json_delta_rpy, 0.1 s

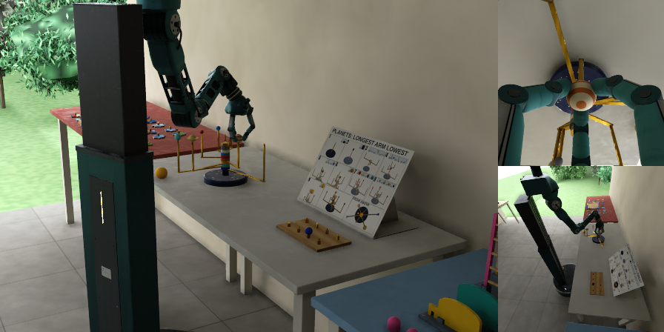R 509 58 204, 0 0 -100, -64 77 0, 25, tips 0 -21 151, 18 11 151, -18 10 151. Base. Camera -1252 -1480 769, 73 62 -28, 65 -76 0

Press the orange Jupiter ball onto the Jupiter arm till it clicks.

{"arm": {"grip": 0.07, "thumb": {"thumb_x": 0.0, "thumb_y": -8.6, "thumb_z": 4.5}, "index": {"index_x": 10.8, "index_y": 6.6, "index_z": 7.1}, "middle": {"middle_x": -11.3, "middle_y": 6.4, "middle_z": 7.5}}}
